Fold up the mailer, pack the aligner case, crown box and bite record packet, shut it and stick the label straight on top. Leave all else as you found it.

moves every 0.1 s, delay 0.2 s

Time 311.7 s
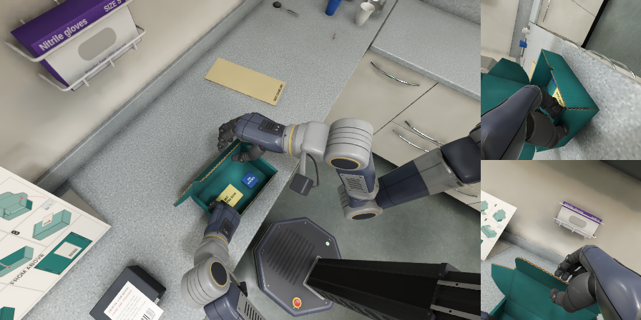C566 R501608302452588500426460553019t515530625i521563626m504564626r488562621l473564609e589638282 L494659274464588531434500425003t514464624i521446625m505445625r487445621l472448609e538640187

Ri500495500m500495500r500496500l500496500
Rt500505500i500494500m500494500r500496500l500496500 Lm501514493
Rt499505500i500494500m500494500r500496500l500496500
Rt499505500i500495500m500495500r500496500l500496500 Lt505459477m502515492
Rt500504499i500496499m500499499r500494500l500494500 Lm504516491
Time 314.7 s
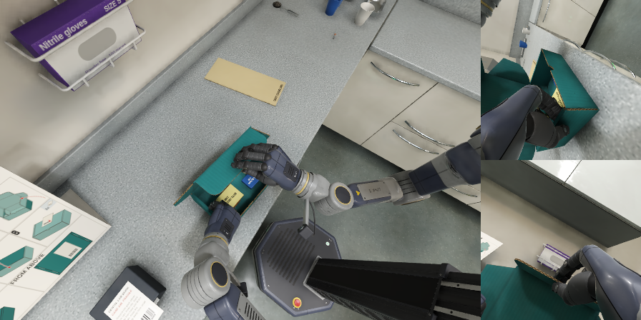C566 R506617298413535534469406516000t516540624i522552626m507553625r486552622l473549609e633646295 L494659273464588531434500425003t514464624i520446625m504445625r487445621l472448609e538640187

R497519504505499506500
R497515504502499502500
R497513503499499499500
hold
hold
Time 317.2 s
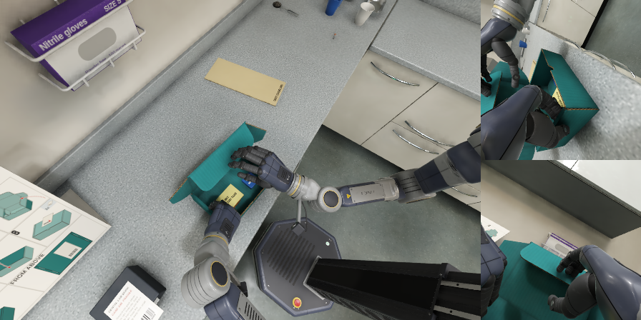C566 R507633301418548530458413524048t515517624i521576625m501584624r488580620l472579609e636645295 L494659274464588531434500425003t514463624i520445624m505445625r487445620l472448609e538640187

Rm501494500r499498501
Rm501494500r499497501
Rm501495500
Rm501497501
Rm501498501r500496500
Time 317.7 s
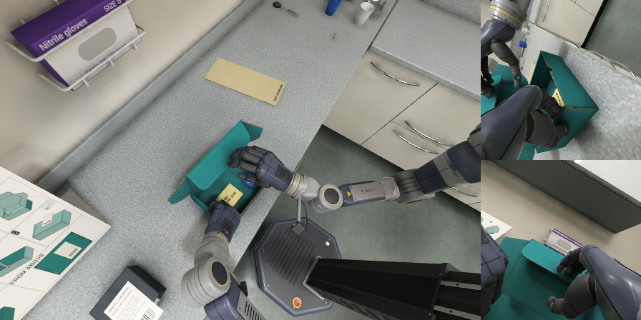C566 R507633301418550530457414526046t515516624i521577625m502578625r488580622l472579609e635646295 L494659274464588531434500425003t515463624i520445625m505445625r487445620l472448609e538640187

Rm502499501
Li499523488m499514492r501506497
R501500500i500501500m502500500l500501500
R507493495499498499500m501501500
R514484489498497497500t500498500i500502500m500503499r500503500l500502500
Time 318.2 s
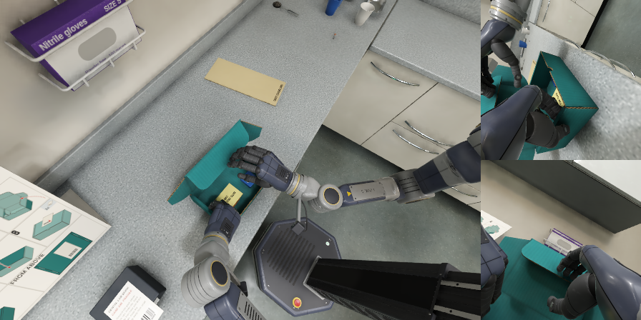C566 R507633301418550530457414526045t515516624i521577625m504577626r487577622l472579609e635646295 L494659274464588531434500425003t515463624i521445625m502446625r487446620l472448609e538640187

R518475487494498494500i500502500
R518470486490499490500m499503499r500504500 Lm504514492r501504498
R518466484489500487500m499501500
R517464483489499486500m500499500r500501500
R512475488492499490500 Lt504460478m500513493
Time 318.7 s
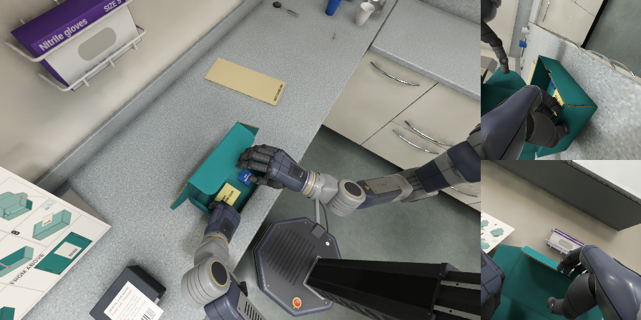C566 R514622296424562522446423534050t515515624i521579625m504581625r487580622l472581609e634646295 L494659274464588531434500425003t516463624i521445625m503446624r488447620l472448609e538640187

R507489494497499495500
R503496498r500499500
hold
hold
hold
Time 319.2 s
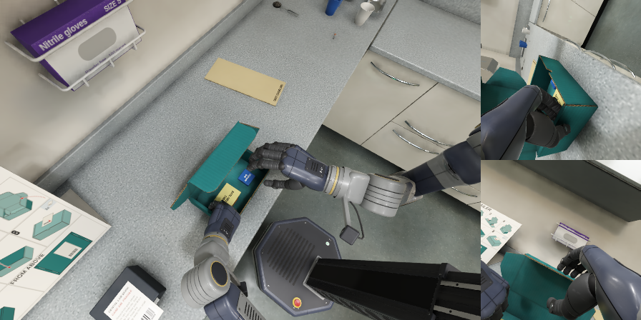C566 R519613291433572515437433539050t515515624i521579625m504579625r487580622l472581609e626647293 L494659274464588531434500425003t516463624i522445625m504446625r488447620l472448609e538640187

hold
Lt503460478m501514492r500503499
R502500501499500500500
hold
Lm504515491
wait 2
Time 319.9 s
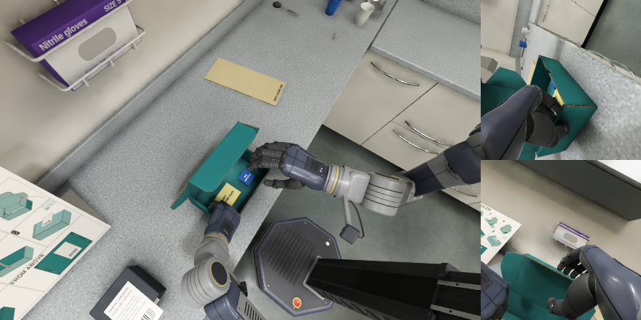C566 R519614291433573514437434540050t515515624i521579625m504579625r487580622l472581609e626647293 L494659274464588531434500425003t515463624i521445625m501446624r487447620l472448609e538640187

R503515504505494497500t501503500i500499500r500499500l500499500
R505530509509488494500t501509500i500496500m500498500r500498500l500498500
R508534517510486493500t501506500i500497500m500499500
R509532524510486493500t501515498i500492499m500495500r500498500l500498500e531493504
R509532526510486493500t499497500i500499500m500498500
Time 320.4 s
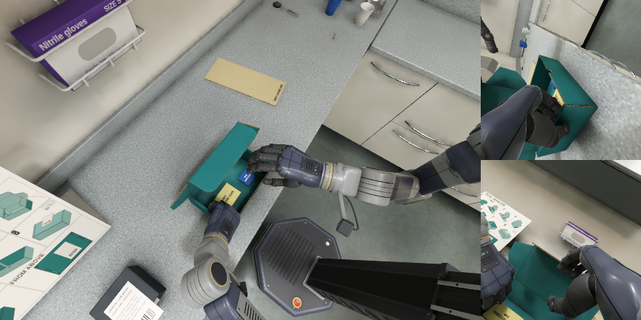C566 R520624295436576513427435523042t516521624i521576625m504578625r487578622l472580609e637645295 L494659274464588531434500425003t516463624i521445625m503446624r487446620l472448609e538640187

R508531525510486493500t499496500m500498500r500498500l500498500
R508528524510487493500t499492501 Lt502460477
R507524521511486493500t500498500i500500501m500499500r500498500l500498500
R505516514511486493500i500499500
R502508508510486493500t500501500i500498500m500498500r500498500l500498500
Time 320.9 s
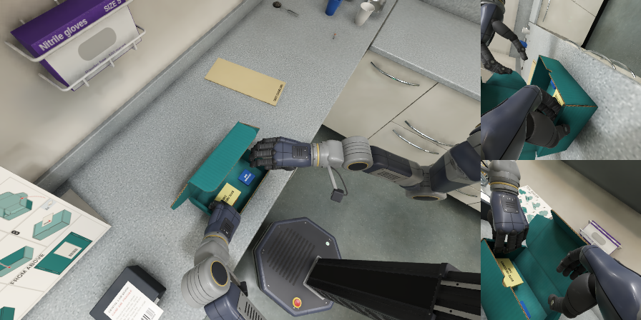C566 R524641310444582514417446487041t515519624i521575626m504575625r488576622l472577609e645643297 L494659274464588531434500425003t515463624i521445625m503446624r487446620l472448609e538640187

R501504505510486492500t501508499i500496499
R501504505510486492500t500502500i500498500m500498500r500498500l500498500
R502504505510485493500t501510499i500494499m500498500
R502504505511485493500t500499501i500499501r500498500l500498500
R501504506511486493500t500507499i500496499m500498500
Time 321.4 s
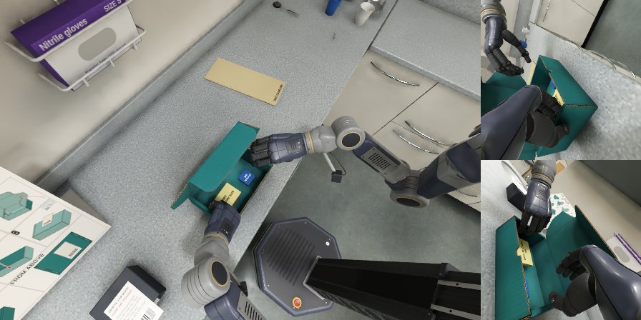C566 R525644313450585515418460458033t515524624i521571625m504573625r488573622l473575609e632646292 L494659274464588531434500425003t515463624i521445625m503446624r487446620l472448609e538640187

R501504506510487492500t499497501i500501501r500498500l500498500
R502504506510486492500m499498500
R502505506511486492500t500497501i500501501r500498500l500498500
R502505506511486493500t500499500m500498500
R502505506510487493500t500501500i500498500r500498500l500498500e470493497
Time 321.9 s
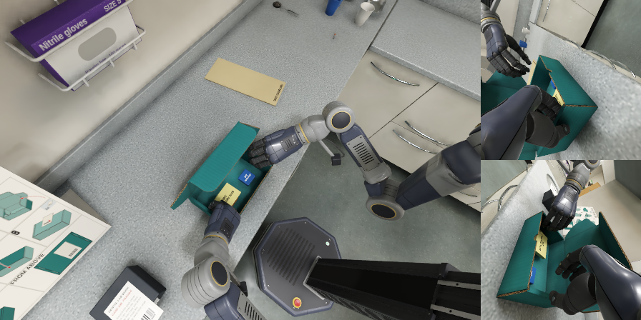C566 R525647317457588521429482432031t515525624i521570626m504570625r488571622l473573609e612645285 L494659274464588531434500425003t515463624i521445625m503446624r487446620l472448609e538640187

R502507505509488493500
R501511503507490494500
R502519503504495497500
R502524501t500504500i500495500m500497501r500495500l500496500
R502520500m500496501l500495500
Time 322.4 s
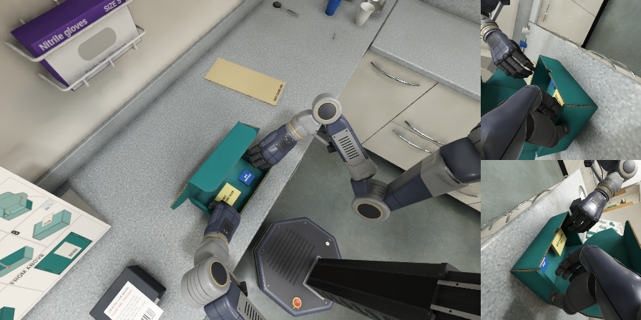C566 R525653320461588526443500418028t515526624i521568626m504569625r488569622l473571609e604644284 L494659274464588531434500425003t515463624i521445625m503446624r487446620l472448609e538640187

R502512500500500500500t500508500i500493499m500492500r500492500l500492500 Lt500469485i498519491m502512493r500502499
R502506501t500504500i500493500l500495500 Lt499489496i499507497m501504498r500501500
Rt500504500i500494500m500494500r500494500l500495500 Lt500501500i499499500m500499500r500499500l500499500
R502499501t500504500i500495500m500495500r500494500l500495500 L502500500t499502500i497497500m499498500r500498500l500497500
R502499501t500504500i500499499m500495500r500494500l500495500 L503500501t499500500i499499500m499499500r500499500l500499500
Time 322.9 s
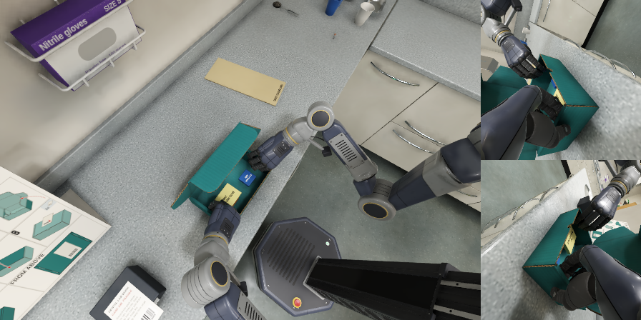C566 R526660320462588526443500418013t515532624i521560626m504561625r488560622l473563609e608645285 L494659274464588531434500425005t516465624i522444625m504445625r487446620l472448609e538640187

Rt500505500m500494500r500496499l500495500 Lt500501500i500499500m499499500r500498500l500498500
Rt500501499i500497499m500499499r500498499l500494500 L502499501t500506500i500494500m499493500r500493500l500492500
Rt502518493i499489496m500496497r500496498 L502499500t500512500i500487500m500487500r500489501l500487500
Rt504534483i499480492m500491494r501495498 Lt500509500i500489500m501489500r500489501
Rt506544474i498476489m501488494r501493497 Lt500505500i500495500l500492500
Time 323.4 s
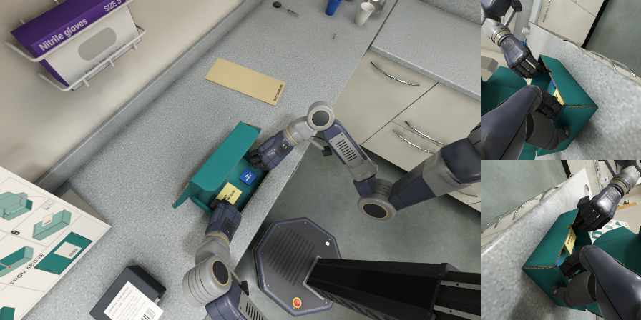C566 R526659320462589527443500418005t515536624i521556625m504557625r487556622l473554609e608645285 L495659274464588531434500425024t515473624i521434625m503435625r487437621l472437609e539640187

Rt506542475 L501498500t499500500m501499500l500494500
L502488500t500499500
Ri496476488 L501478500r500499500
L500473499500498498500
L499474498501496496500
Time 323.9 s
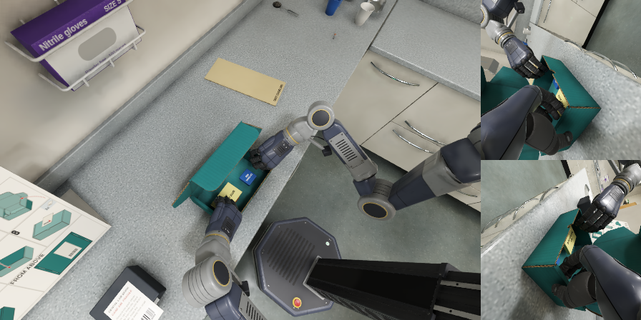C566 R526659320462589526443500418003t516538624i523556625m506556625r487556622l473553609e608645285 L495654274464588531434500425029t515475624i521431625m504432625r487432621l473429609e536639186

L497482497502492492500
L496490496502488489500
L495494494502487488500
L494495494503487488500t500501500i500499500m500499500r500499500l500499500
L494496494503487487500
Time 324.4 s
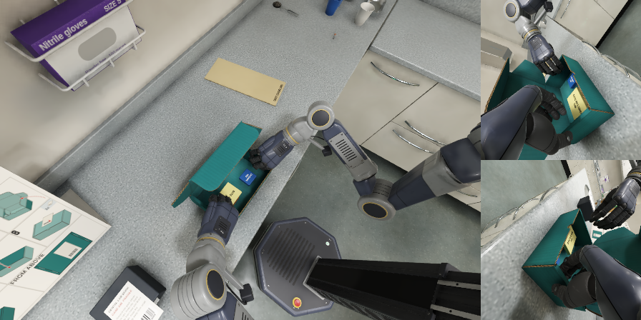C566 R526659320462589526443500418003t516538624i522556625m506556625r487556622l473553609e608645285 L493646272474592529449512415028t515475624i521431625m504432625r487431621l473429609e533638186

L495495495502487487500
L495495495502487488500e502501498
L495495494502487488500
L495495494503487488500
L495495494503487488500t500501500m500499500r500499500l500499500
